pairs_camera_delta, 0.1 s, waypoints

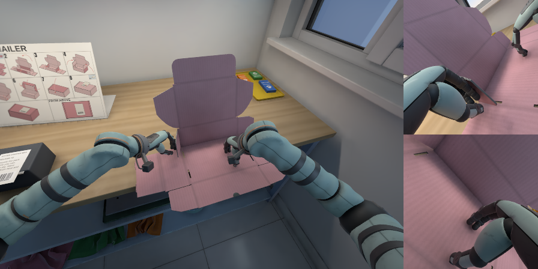R 104 80 582, -1 73 68, -31 -65 69, 52, tips 13 7 104, 18 71 106, 3 72 105. L -100 51 555, 35 52 78, -39 84 -39, 6, tips 13 -30 104, 18 -48 105, 4 -48 106. Base. Head -7 33. Camera 1286, 3 -70 -71

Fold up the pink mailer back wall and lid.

R: position x=+0 y=+10 z=+10 rotation rx=-1.5 ry=+0.3 rz=-0.5 grip=+6 thumb thumb_x=+0 thumb_y=+0 thumb_z=+0 index index_x=+0 index_y=+6 index_z=+0 middle middle_x=+0 middle_y=+7 middle_z=+2 | L: position x=+14 y=+3 z=+0 rotation rx=+4.8 ry=+2.5 rz=+6.1 grip=-1 thumb thumb_x=+0 thumb_y=+0 thumb_z=+0 index index_x=+0 index_y=+0 index_z=+0 middle middle_x=+0 middle_y=+0 middle_z=+0 | base forward=+1 left=+0 turn_left=+0.0
